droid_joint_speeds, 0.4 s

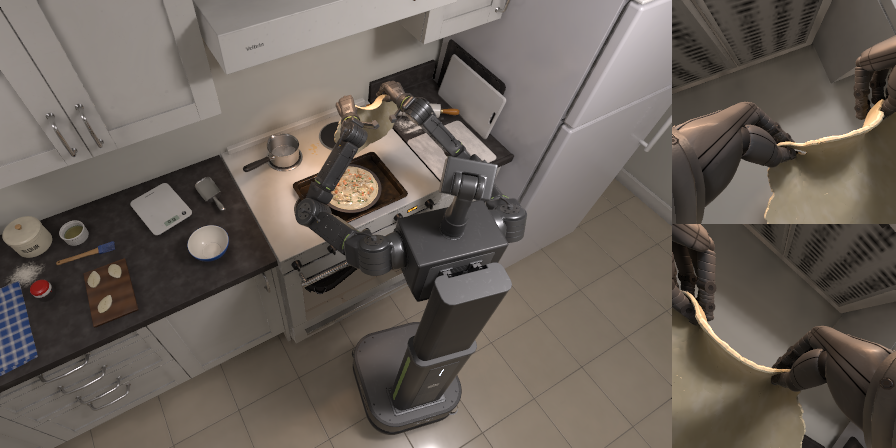R joints 68 13 -40 87 15 -58 36, 704 -14 382, 66 25 -70, 69 15 71, 1, tips 12 30 106, 18 42 106, 4 44 107, -11 38 102, -23 40 92. L joints 64 27 -40 101 12 -62 59, 681 105 383, 71 -29 -64, -69 -15 -71, 0, tips 12 -32 105, 18 -42 105, 3 -43 106, -11 -38 103, -24 -40 92. Torso joints 811. Base. Camera -542 505 1465, 55 -16 -82, -27 -96 0

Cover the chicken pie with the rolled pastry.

[-0.01, 0.01, 0.01, 0.02, 0.01, 0.00, 0.00, 1.00, 0.000, 0.000, 0.000, 0.000, 0.000, 0.000, 0.000, 0.000, 0.000, 0.000, 0.000, 0.000, 0.000, 0.000, 0.000, 0.00, -0.01, -0.01, 0.00, -0.01, -0.01, 0.00, 1.00, 0.000, 0.000, 0.000, 0.000, 0.000, 0.000, 0.000, 0.000, 0.000, 0.000, 0.000, 0.000, 0.000, 0.000, 0.000, 0.000, 0.014, 0.205, 0.025]
